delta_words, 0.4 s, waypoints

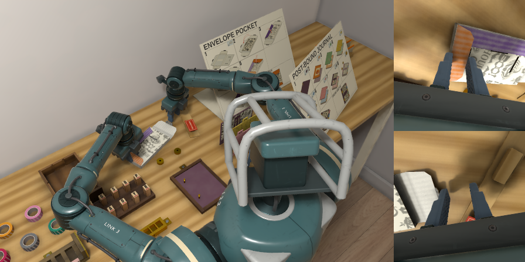R -90 981 1019, -10 98 15, 55 -7 83, 32. L -224 976 816, 4 97 22, 54 -21 81, 23. Base. Camera 1010, 0 72 69, 100 0 0

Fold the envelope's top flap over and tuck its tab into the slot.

R left 7 down 9 near 9 tipnear 4 ccw 1 tipleft 2 L down 6 tipaway 0 open 1 B500500500
